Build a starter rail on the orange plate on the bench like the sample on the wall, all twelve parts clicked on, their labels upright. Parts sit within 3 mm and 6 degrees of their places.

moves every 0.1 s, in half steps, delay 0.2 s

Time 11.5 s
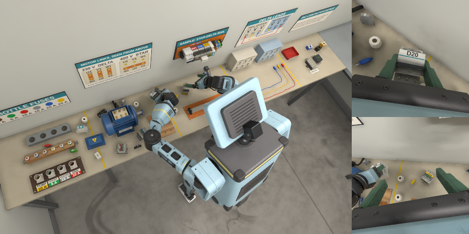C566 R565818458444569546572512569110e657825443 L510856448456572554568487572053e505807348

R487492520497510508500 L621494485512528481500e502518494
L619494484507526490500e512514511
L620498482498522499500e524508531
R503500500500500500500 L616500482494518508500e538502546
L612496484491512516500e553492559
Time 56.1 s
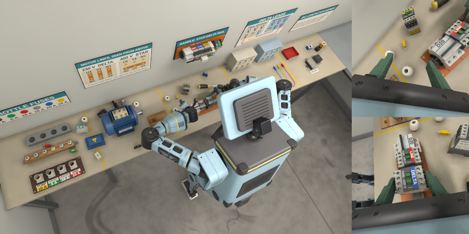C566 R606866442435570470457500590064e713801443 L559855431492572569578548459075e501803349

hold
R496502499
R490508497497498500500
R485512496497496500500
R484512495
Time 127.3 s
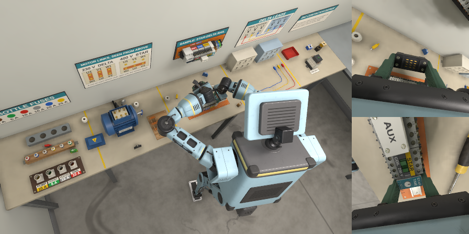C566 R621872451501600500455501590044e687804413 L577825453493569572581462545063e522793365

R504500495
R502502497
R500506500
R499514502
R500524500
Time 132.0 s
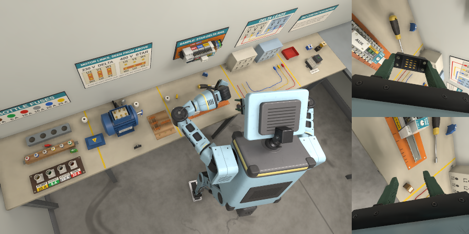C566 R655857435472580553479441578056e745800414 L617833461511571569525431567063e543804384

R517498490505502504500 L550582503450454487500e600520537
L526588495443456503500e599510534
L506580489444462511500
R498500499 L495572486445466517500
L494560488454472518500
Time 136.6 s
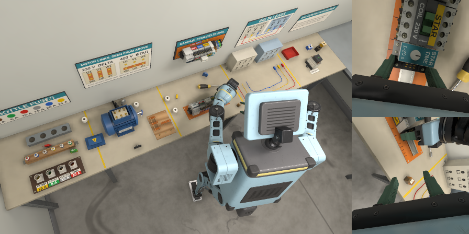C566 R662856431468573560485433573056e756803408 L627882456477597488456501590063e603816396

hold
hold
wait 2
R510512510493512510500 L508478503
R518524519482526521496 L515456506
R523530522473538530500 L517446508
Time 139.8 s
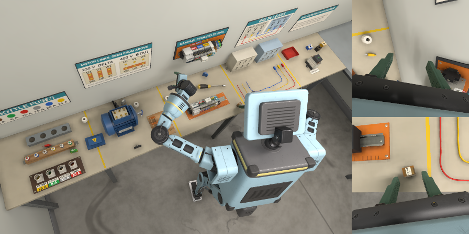C566 R673876446470587540580500560050e763817400 L537815455473568569502429571075e515796352

hold
R494508505500496500500
R487516510502494501500
R488522513
R489524514500498500500
R492520511
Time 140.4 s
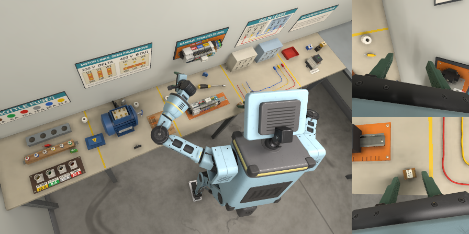C566 R671879448469586540579500562050e761818400 L537815455473567569502429570075e515796352

R494514505
R498508503
hold
hold
R500500500500500500467
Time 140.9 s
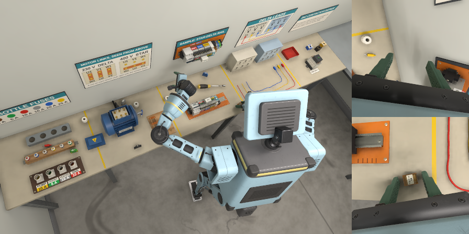C566 R670883450469586540578500562050e758820401 L537815455473567569502429570075e515796352

hold
hold
hold
hold
hold
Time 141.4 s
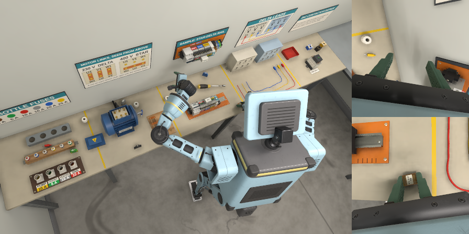C566 R670883450469586540578500562027e758821401 L537815455473567569502429570075e515796352

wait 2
R492482501500498500500
R479464504501494498500e490478517
R457460511504474491500
R438468513508454483500
R434474515514442481500
R434476515520436480500
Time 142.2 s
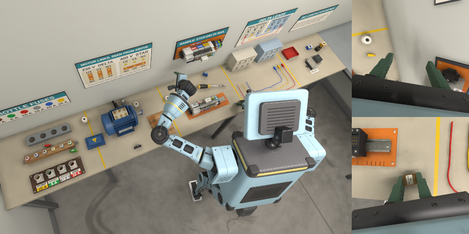C566 R665877451468587538572496569027e755817405 L537815455473567569502429570075e515796352

R439480512518434483500
R443482510508434486500
R446486505494436491500
R449484502482438494500
R448484499474438501500
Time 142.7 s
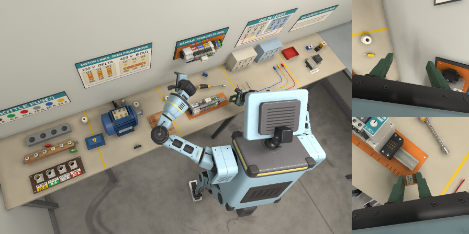C566 R647871454462588529519477595027e741810413 L537815455473567569502429570075e515796352

R446482499472438507500
R446488499476450509500
R448498499483464510500
R463514500491480506500
R477526500
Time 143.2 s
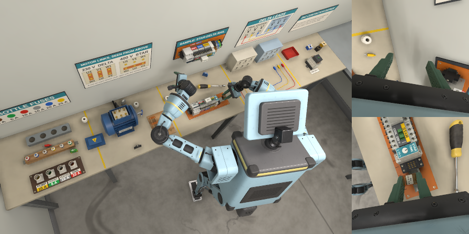C566 R633867454456589486465497594027e721810417 L537815455473568569502429570075e515796352

R489520502
R497510500
hold
hold
hold
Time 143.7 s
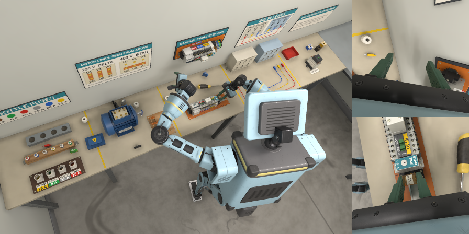C566 R627871454455587478457500590027e711812417 L537815455473567569502429570075e515796352

hold
R494504498497496500500
R488508496496494502500
R490508497
R497506500500498500500
R499506502
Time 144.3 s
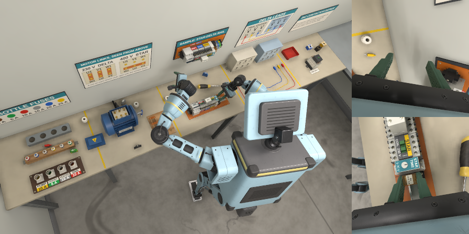C566 R625873453455586476454501589027e708813416 L537815455473568569502429570075e515796352

R500508500
R500506503
R499502504
R501500498
R502500494
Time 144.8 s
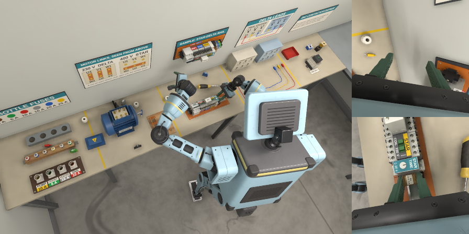C566 R625874453455586475454501589027e707814416 L537815455473568569502429570075e515796352

R502502497
R500506500
R498514499
R497522498
R497530498
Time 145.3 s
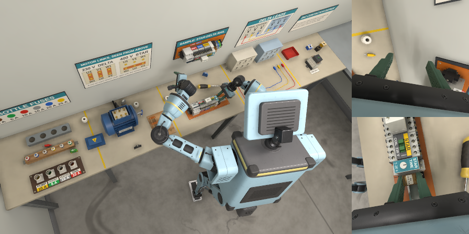C566 R625874453455586476454501589027e707814416 L537815455473567569502429570075e515796352

R495536496
hold
R497534498
R500518497
R501504498
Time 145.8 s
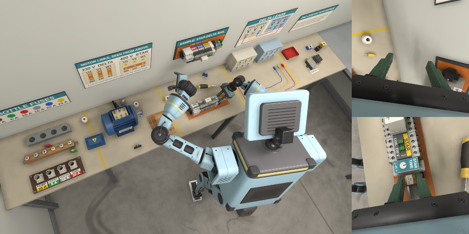C566 R625874453454585476454501589027e706814416 L537815455473567569502429570075e515796352

R501500498
hold
hold
R500500500
R500502500
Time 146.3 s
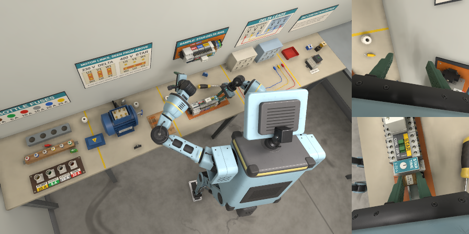C566 R625874453455586476454501589027e707814416 L537815455473567569502429570075e515796352

R498512499
R497522498
R497530498
R495536496
R495540496
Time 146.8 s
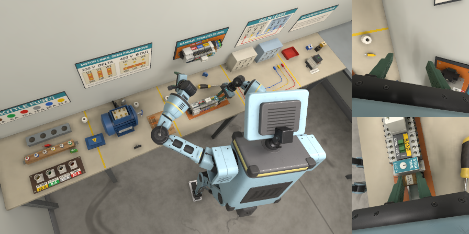C566 R625874453454586476454501589027e707814416 L537814455473567569502429570075e515796352

R495542496
hold
R495538496
R497520498
R501502498
R501498498
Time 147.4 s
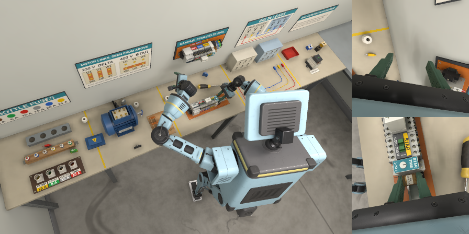C566 R625874453454585475454501589027e706815416 L537815455473567569502429570075e515796352

hold
hold
hold
R500498500498500499512
hold
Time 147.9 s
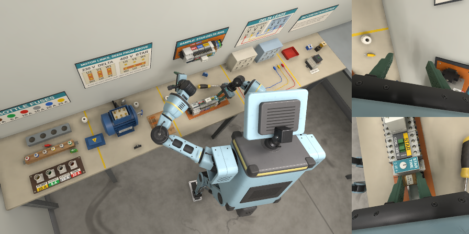C566 R625874453455586476454500589027e707814416 L537814455473567569502429570075e515796352

hold
hold
hold
hold
R514482505
R526462512
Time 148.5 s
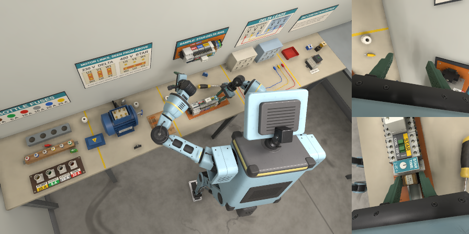C566 R625874453455586476454501589039e707814416 L537815455473567569502429570075e515796352

R534452515502500501500
R534454511506498499500
R544448511525494494500
R554442508544490488500
R562438507559488484500e591434498
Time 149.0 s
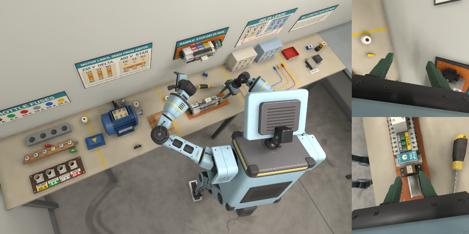C566 R632865456456587478454499589039e714809418 L537815455473567569502429570075e515796352

R564436508568484479500
R564432508569484474500
R564434505565484473500
R556438505551488478500
R542454501532492484500
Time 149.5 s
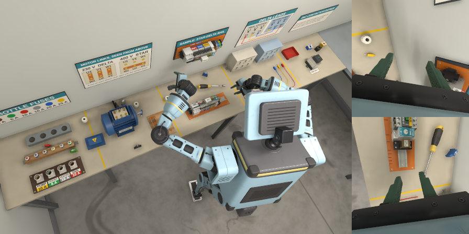C566 R648847459470592525440461570039e737792417 L537815455473567569502429570075e515796352

R523474502514496491500
R506492502505500496500
hold
hold
hold
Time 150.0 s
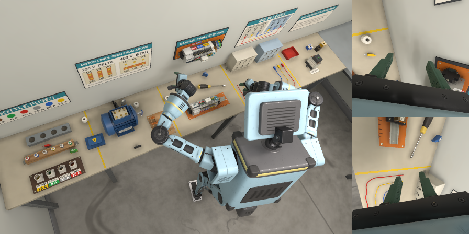C566 R658837460478584549431451553039e746785414 L537815455473567569502429570075e515796352

B501502502
R500500500 B503505505
B505509510
B507513515
B509517519
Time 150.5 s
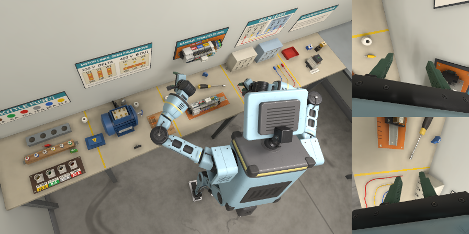C566 R655837461477584549430451552039e744785415 L534814455472567568501429570075e514796351

B511521522
B512525526
B513528530
B515530533
B516532535
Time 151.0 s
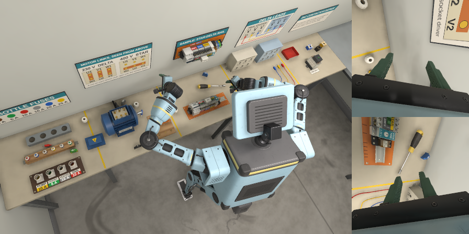C566 R631837464473584547426451546039e725785425 L511815448467567566495429570075e501796344

B517535537
B518536539
B518537540
B518538541
B519538541
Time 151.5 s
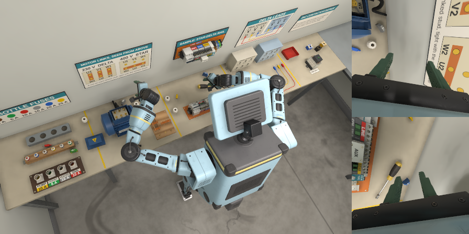C566 R589837465467584542420451535039e689785439 L473815431458567560485429569075e478796328

B519537540
B518537539
B517536538
B516534537
B516532535
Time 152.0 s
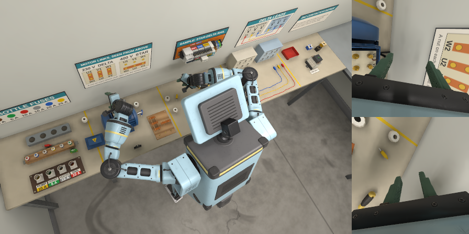C566 R545837459461584537416451523039e647785449 L435815408449568553474429566075e456796306

B515529531
B513526528
B511523525
B510519521
B508516517
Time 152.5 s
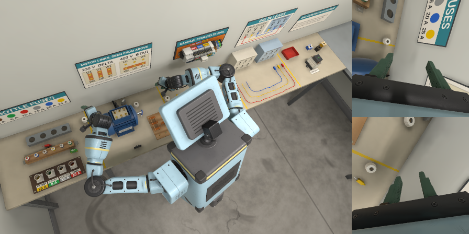C566 R510837449457584532414451512039e612785452 L407815385443568546466429562075e441796286

B506512513
B504507509
B502503504
hold
hold
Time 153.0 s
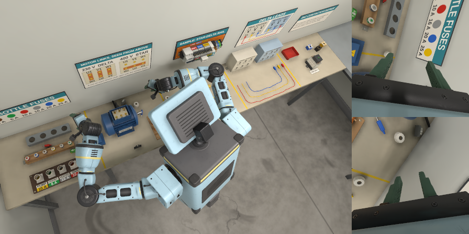C566 R496837443455584529413451507039e595785452 L396815374440568543463429560075e435796276

hold
hold
L491530488503492490500
L482560474507480478494
L474584461513466470500
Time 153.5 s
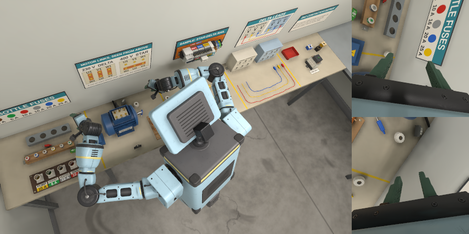C566 R496837444455584529413451507039e595785452 L397815374441568543462429560075e435796275

L471596456521452466496
L468602456527444468500
L469596457529440472500e507524480
L474588458519442462500
L481582461504448448500
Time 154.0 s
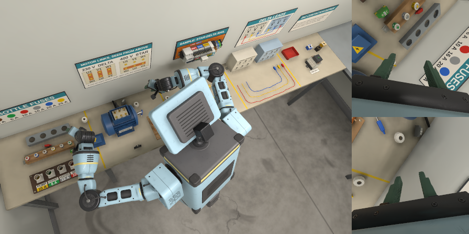C566 R496837444455584529413451507039e595785452 L389840363446577534425438523065e436803270

L486578465491452441500
L489574464484456441500
L489568467481462446500
L493564470480468453500
L495556476483476465500
